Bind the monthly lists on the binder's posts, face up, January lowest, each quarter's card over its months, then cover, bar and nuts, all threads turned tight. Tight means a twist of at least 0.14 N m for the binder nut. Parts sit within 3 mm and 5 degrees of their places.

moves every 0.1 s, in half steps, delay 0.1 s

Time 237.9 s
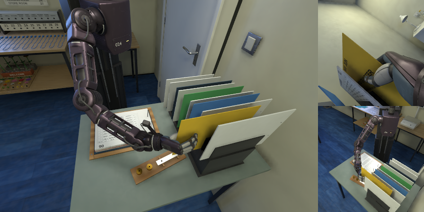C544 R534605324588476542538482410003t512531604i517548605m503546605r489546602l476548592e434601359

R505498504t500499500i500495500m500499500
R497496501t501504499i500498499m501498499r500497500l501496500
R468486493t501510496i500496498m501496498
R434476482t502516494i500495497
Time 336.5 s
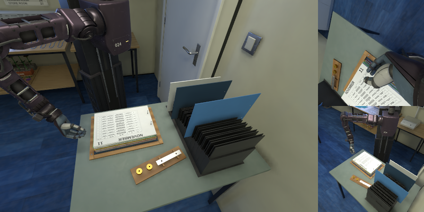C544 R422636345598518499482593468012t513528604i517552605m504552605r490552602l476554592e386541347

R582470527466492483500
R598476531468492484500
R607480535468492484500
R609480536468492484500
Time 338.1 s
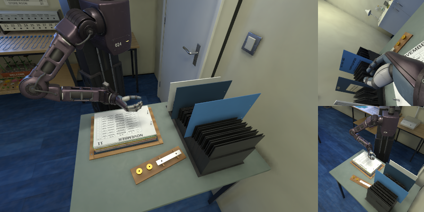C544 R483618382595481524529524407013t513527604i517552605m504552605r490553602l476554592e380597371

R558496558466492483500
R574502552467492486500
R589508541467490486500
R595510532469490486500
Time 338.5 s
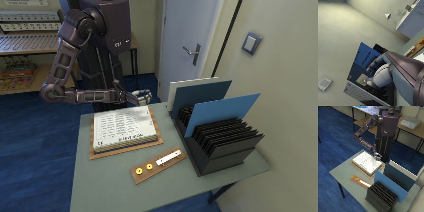C544 R494617395591477535535497406013t513527604i517552605m504552605r490553602l476554592e389609379

R566508520480494491500
hold
hold
hold
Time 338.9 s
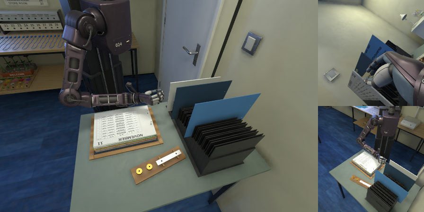C544 R507618399587476543539481410013t513527604i517552605m504552605r490553602l476554592e402616381

hold
hold
R503502499
hold
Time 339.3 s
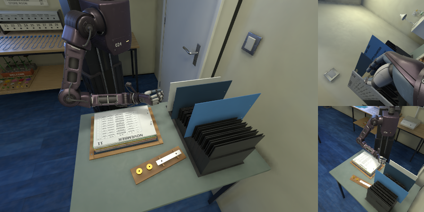C544 R507618399587477543539481410013t513527604i517552605m504552605r490553602l476554592e402616381

hold
hold
R525500509
R550500515e544516515
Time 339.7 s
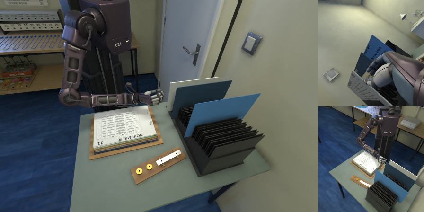C544 R507618399587477543539481410013t513527604i517552605m504552605r490553602l476554592e402616381

R566500520e557520518
R567500522
R568500523
R571500522
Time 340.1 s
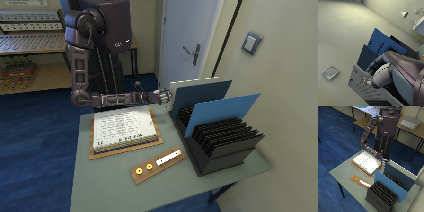C544 R520618403587476543539481410013t513527604i517552605m504552605r490553602l476554592e412619384

R575500524
R571500522
R546500515
hold
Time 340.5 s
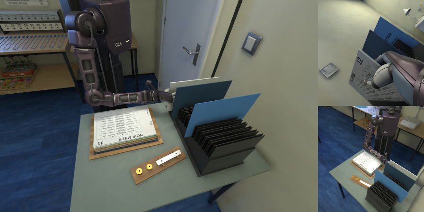C544 R534618407587476543539481410013t513527604i517552605m504552605r490553602l476554592e425622390

hold
hold
hold
R504500502t500504500i500495500m500495500r500495500l501493499
hold
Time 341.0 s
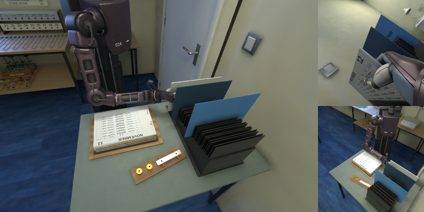C544 R535618407587477543539481410013t513527604i517552605m504552605r490553602l476554592e427623391

R504500502i500495500m500495500r500495500
R503500503t500504500i500495500m500495500r500495500l500495500
R505500504t500498500m500495500r500495500
R506500502t500501499i500498499m500500499r500494500l500496500
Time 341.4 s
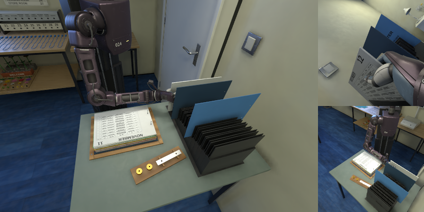C544 R536618407587477542539481410004t513531604i518547606m504546606r490547602l477547591e428623391

R506500502t500506498i500496498m500500499l500497500
R499498502t501513495i500494497m500499498
R476482494t501513495i499493497m500497498
R447466486t501512496i499493497m500497499r501497499
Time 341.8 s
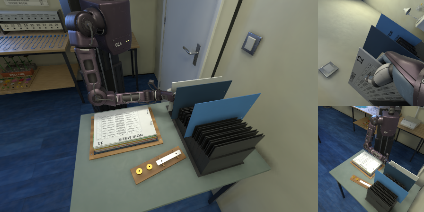C544 R536618408588477542539481410001t513532604i518546605m504545605r489542603l477543592e428623391

R430456481
R426452479e428486471
R430452481m500498499
R432454481
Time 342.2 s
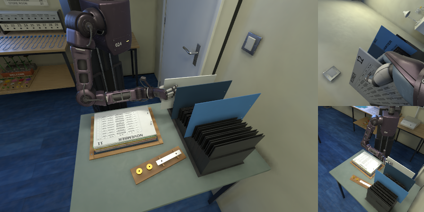C544 R524611404588478542539481410000t513532604i517546605m504544605r490542603l477543592e414621388

R427460482
R420466478
R408476475
R401486472
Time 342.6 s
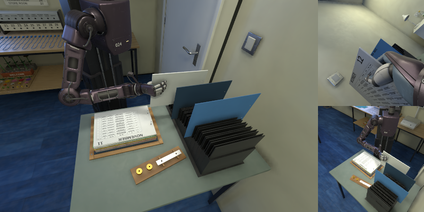C544 R508603399588478542539481410000t513532604i517546605m503544604r490542603l477543592e399615382

R395494470
R392498468
R389498469
R391498470
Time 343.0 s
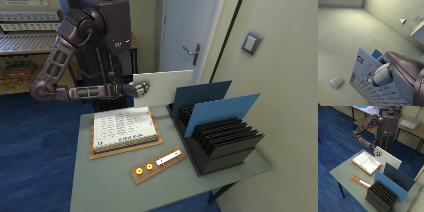C544 R486601393588478542539481410000t513532604i517546605m503544604r490542603l477543592e381600372

R395498470503500497500
R402500469505500498500
R420504468513502501500
R443508466522502505500
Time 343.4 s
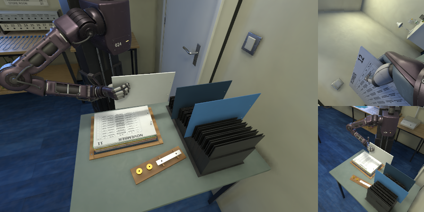C544 R464601386588477542539483409000t513533604i517546605m503544604r490540602l477543592e372579363

R465512465530504506500
R480516465535504509500
R487516466539504510500
R488514467540504513500
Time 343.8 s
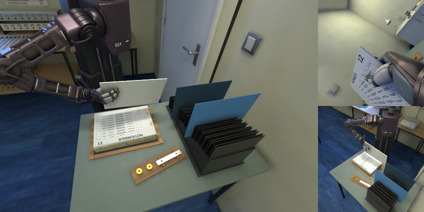C544 R455603379590475536537502407000t513533604i517546605m503544604r490540602l477543592e372569359

R488514467538504512500
R487514466538504512500
R487514466538504512500
R488514468538504512500
